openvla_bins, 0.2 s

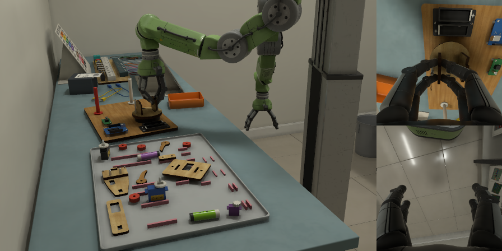R 367 4 1941, 3 93 36, -100 5 -4, 126, tips 18 -74 147, 18 74 147, -18 74 147, -18 -74 147. L -126 -94 1394, 3 93 36, -92 17 -36, 0, tips 18 8 146, 18 -8 146, -18 -8 146, -18 8 146. Base. Camera 1314, -3 -93 -36

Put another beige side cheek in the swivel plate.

128 128 128 128 128 128 255 128 128 128 128 128 128 128 128 128 128 128 128 128 130 129 128 128 128 1 128 128 128 128 128 128 128 128 128 128 128 128 128 128 128
